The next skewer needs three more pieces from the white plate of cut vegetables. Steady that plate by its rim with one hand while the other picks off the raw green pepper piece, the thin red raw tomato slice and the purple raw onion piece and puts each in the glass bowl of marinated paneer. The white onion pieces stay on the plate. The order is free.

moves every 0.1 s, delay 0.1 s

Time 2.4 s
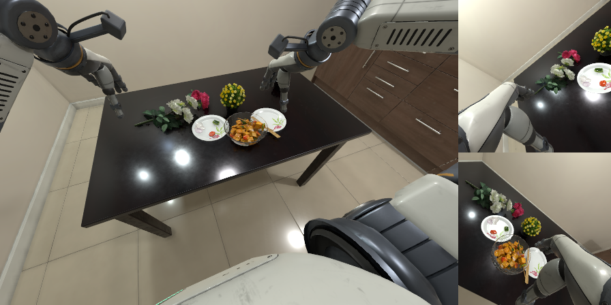C555 R537571352500600500466500594096t515488623i521606624m504606625r487607622l472604602e595514283 L432565336499600500535500406096t515512623i521394624m504394625r487393622l472396602e408551264

hold
Lt507496501i500497499m500499500
Lt537474501i501491496m500491499r500496499
Lt557443487i503475486m500478495r499487495l497496497
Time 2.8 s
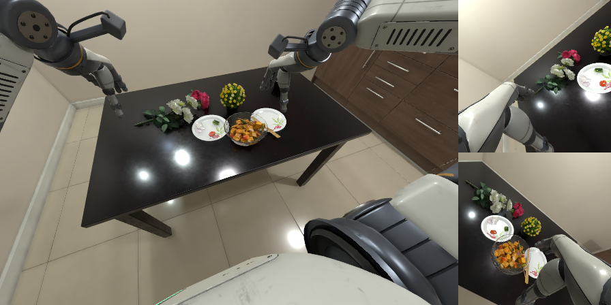C555 R537571352500600500466500594096t515488623i521606624m504606625r487607622l472604602e595514283 L432565336499600500535500406096t520509624i521393624m504393625r487393622l472396602e408551264

Lt549419466i505470479m500462483r497472485l494491493
Lt509414453i504473478m500465480r496470480l490484486
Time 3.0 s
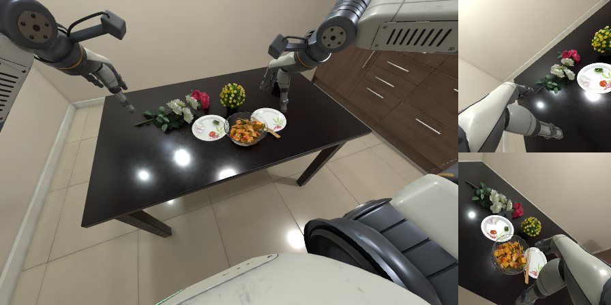C555 R537571352500600500466500594096t515488623i521606624m504606625r487607622l472604602e595514283 L432565336499600500535500406081t566473618i523378616m504377622r487384618l470394602e408551264

Lt485441465i503485485m500479484l491484485
Lt480470482m500492492r498490491l494490489
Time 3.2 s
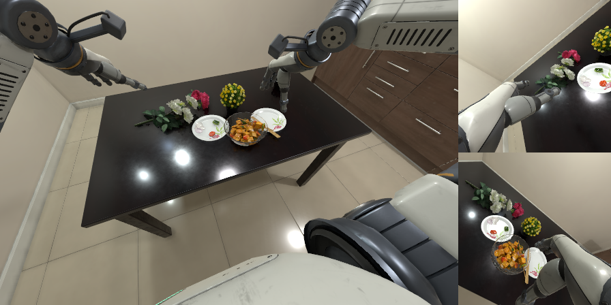C555 R537571352500600500466500594096t515488623i521606624m504606625r487607622l472604602e595514283 L432565336499600500535500406044t575416586i526363604m504351607r484362604l464385594e408551264

Lt490489492m501497497r499495495
Lt493495497l499497496
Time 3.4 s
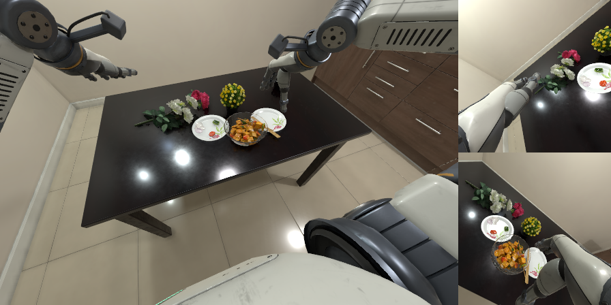C555 R537571352500600500466500594096t515488623i521606624m504606625r487607622l472604602e595514283 L432565336499600500535500406030t561400576i526360602m504349606r483356599l461380589e408551264

Rm500498500 Lt495498500m500497496l499497497
Ri498500500m500481499r500489501l500498501
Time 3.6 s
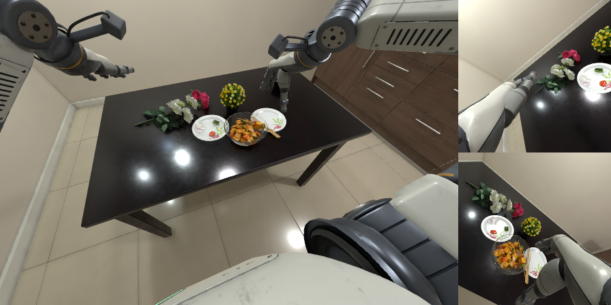C555 R537571352500600500466500594096t515488623i521606624m504606625r487607622l472604602e595514283 L432565336499600500535500406028t558397574i526360601m505346602r483355597l461380589e408551264

Ri496500500m500456485r500458494l502476507 Lt499500500m500501500l499498497
Ri495500500m502446462r502437467l506446496 Lm500501501l500498497
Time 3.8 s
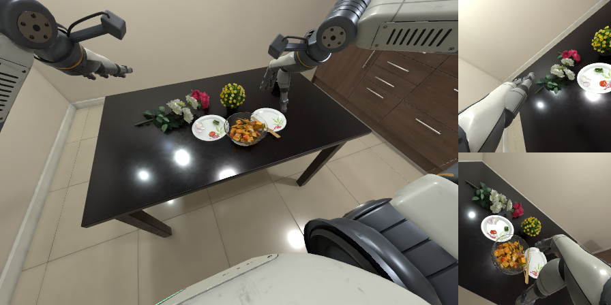C555 R537571352500600500466500594096t515488623i520606624m504593625r487598622l472602604e595514283 L432565336499600500535500406029t555397575i526360601m504346601r483355597l460378586e408551264

Rm502460457r503451448l507440468 Ll500500499
Ri498500500m502484470l505463455
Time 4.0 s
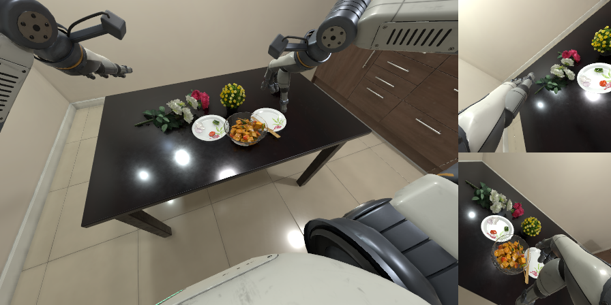C555 R537571352500600500466500594075t515488623i517605624m505552598r489549601l476561605e595514283 L432565336499600500535500406028t555396574i526360601m504347602r483355597l460377585e408551264

Rl501490466
Rm500499494l500500486
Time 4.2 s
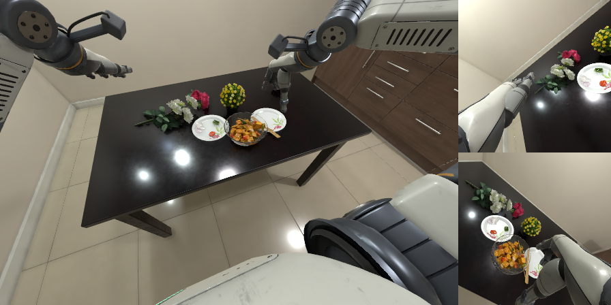C555 R537571352500600500466500594071t515488623i516605624m506544580r490540572l479537569e595514283 L432565336499600500535500406028t555396574i526360601m504347602r483355597l460378585e408551264

Rm500500496r500500498l500502495
R501500500m500500497r500501496l500501497
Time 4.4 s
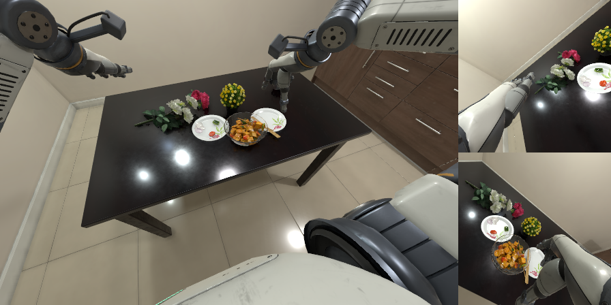C555 R537571352500600500466500594071t515488623i515605624m506544576r490540570l478538562e595514283 L432565336499600500535500406028t555396574i526360601m504347602r483355597l460378585e408551264

R504499501500501500500
R509498504501502501500r500500498
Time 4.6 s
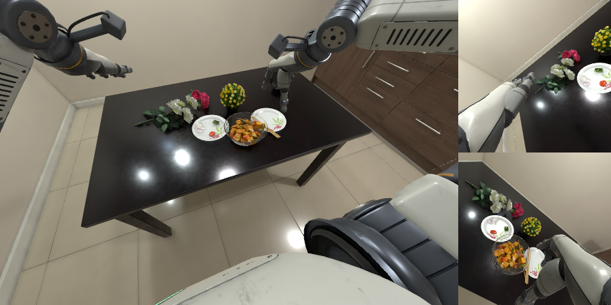C555 R537571352500600500466500594072t515488623i515606624m506544575r490540568l478539560e595514283 L432565336499600500535500406028t555396574i526360601m504347602r483355597l460378585e408551264

R515497506502504502500r500500499
R521497507502505502500
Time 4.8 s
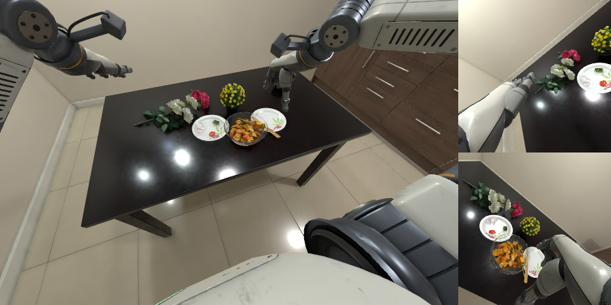C555 R539571353499600501468498595072t515488623i515606624m506544575r490540567l478539560e597516281 L432565336499600500535500406028t555396574i526360601m504347602r483355597l460378585e408551264

R525498508502506503500
R528501508502506503500e517526492
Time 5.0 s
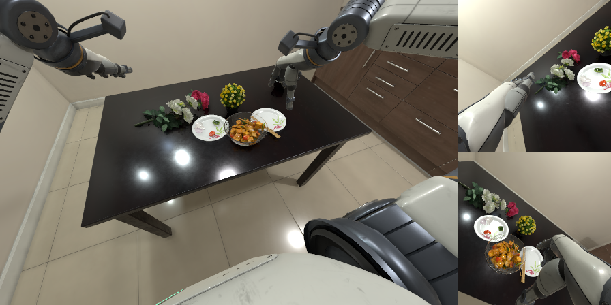C555 R544570354497600503472497596072t515488623i515606624m506544575r490540566l478539560e600519280 L432565336499600500535500406028t555396574i527360601m504347602r483355597l460378585e408551264

R529504508502506504500e517533494
R528508508501507505500e515535495
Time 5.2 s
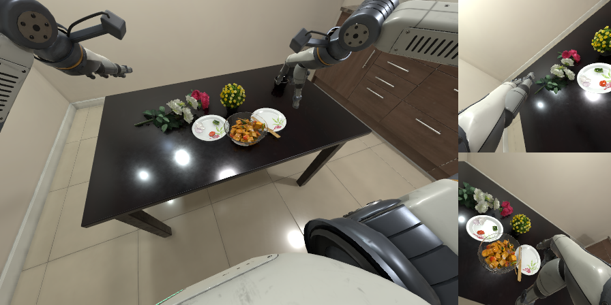C555 R550571356494600505476494597072t515488623i515606624m506544575r490540566l478539560e604527278 L432565336499600500535500406028t555396574i527360601m504347602r483355597l460378585e408551264

R522512508500506505500e511536498
R516516508499504504500e507539503
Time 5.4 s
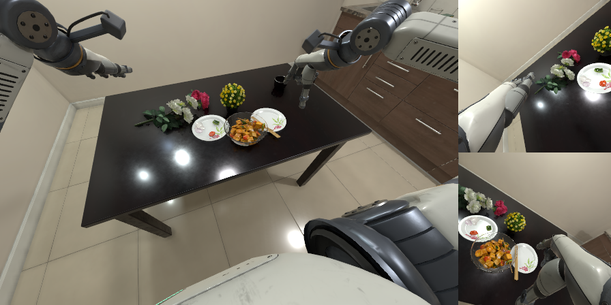C553 R554570359490599505482493598072t515488623i515606624m506544575r490540566l478539560e604532278 L430563338499600500534500406028t555396574i527360601m504347602r483355597l460378585e405549266

R508519509499502505500e504542508 Li500497496
R498521510499500505500e497542512
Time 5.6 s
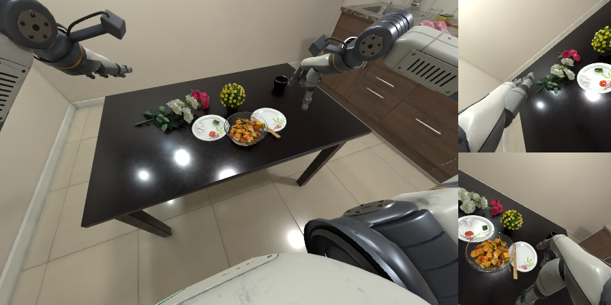C555 R558576360487599505484493599072t515488623i515606624m506544575r490540566l478539560e607544279 L432565336499600500535500406028t555396574i527360601m504347602r483355597l460378585e408551264

R487522511498497504500e491541519
R477520511498495503500e486538521
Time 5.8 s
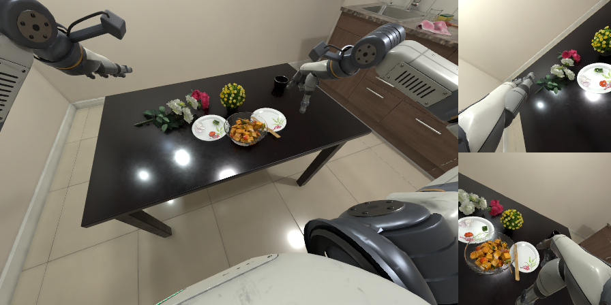C553 R555579363483598503484494599072t515488623i515606624m506544575r490540566l478539560e603550283 L430563338499600500534500406028t555396574i526360601m504347602r483355597l460378585e405548266

R466515511499493502500e480534526
R460512511499491500500e475528529
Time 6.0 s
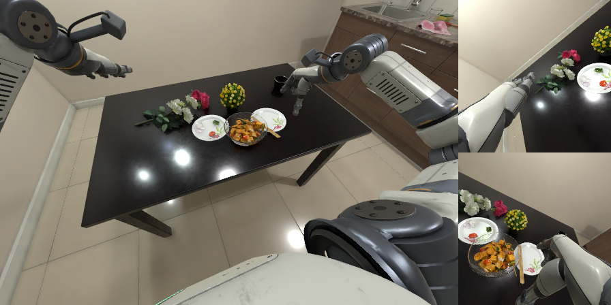C553 R549583365480598501480495598072t515488623i515606624m506544575r490540566l478539560e599558289 L430563338499600500534500406028t555396574i526360601m504347602r483355597l460378585e405549266

R456505510500490499500e471522530
R451500508502489497500e469515530
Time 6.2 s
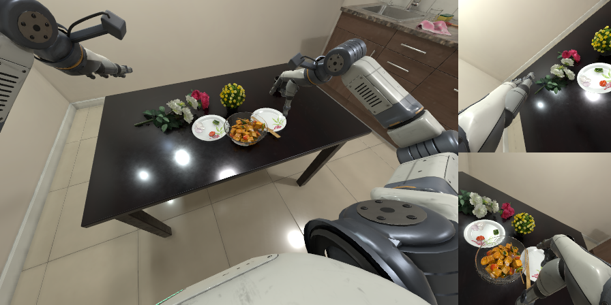C555 R541587367481598499472496596072t515488623i515606624m506544575r490540566l478539560e595566295 L432565336499600500535500406028t555396574i526360601m504347602r483355597l460378585e408551264

R450496507503489496500e468508529
R454492505503489496500e469502526
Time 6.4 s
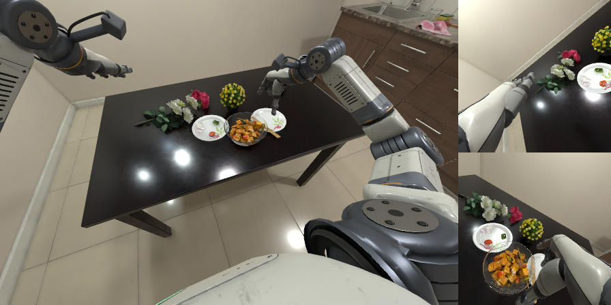C553 R529585369484599499464495593072t515488623i515606624m506544575r490540566l478539560e585565302 L430563338499600500534500406028t555396574i526360601m504347602r483355597l460378585e405549266

R458490502504490496500
R462488501504491495500
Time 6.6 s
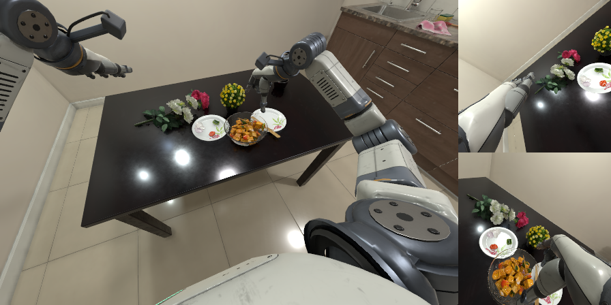C555 R521585369487599500456494590072t515488623i515606624m506544575r490540566l478539560e581567306 L432565336499600500535500406028t555396574i526360601m504347602r483355597l460378585e408551264

R468489500504493495500
R474490499504494496500
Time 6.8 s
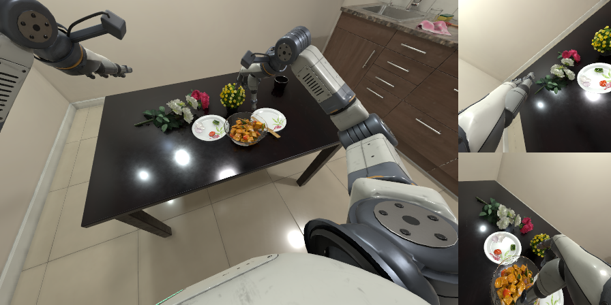C555 R513582369491600502450494587072t515488623i515606624m506544575r490540566l478539560e575567310 L432565336499600500535500406028t555396574i526360601m504347602r483355597l460378585e408551264

R481492499503495497500
R489494499502497498500
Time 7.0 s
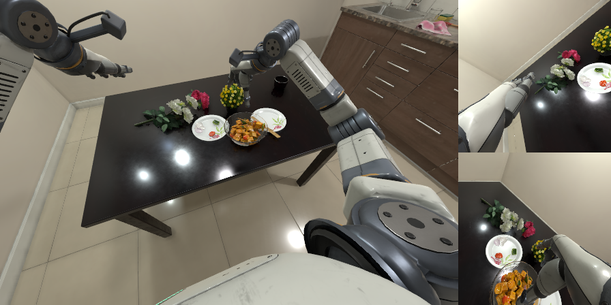C555 R508580369494600505447493584072t515488623i515606624m506544575r490540566l478539560e572566312 L432565336499600500535500406028t555396574i526360601m504347602r483355597l460378585e408551264

R495498500
hold
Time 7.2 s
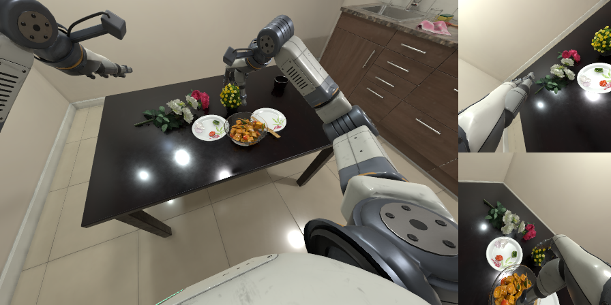C555 R506579369495600506445492583072t515488623i515606624m506544575r490540566l478539560e571566312 L432565336499600500535500406028t555396574i526360601m504347602r483355597l460378585e408551264

R500500500
hold
